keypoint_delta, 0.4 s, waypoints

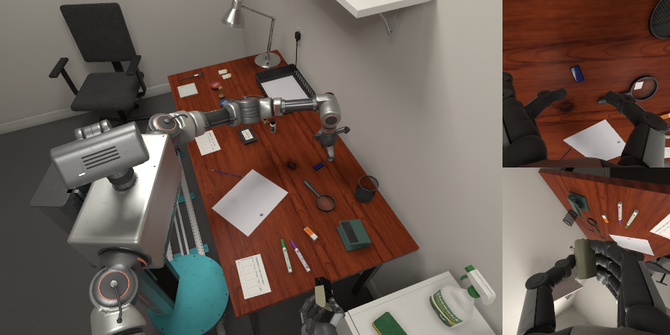R 157 947 235, 28 46 84, -83 56 -2, 25, tips 0 -22 144, 23 16 146, 0 20 146, -23 20 146. L 274 1079 902, 5 100 -1, 17 -2 -98, 56, tips 0 37 134, 23 -102 129, 0 -36 136, -23 -103 129. Base. Camera 1203, -4 79 61, 100 5 0

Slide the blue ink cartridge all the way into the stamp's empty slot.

R500500500487508500512491501t500528487i500486494m500484494r500483494 L503526516511502516464499490t500500500i500500501m500500499r500500500 B500500500
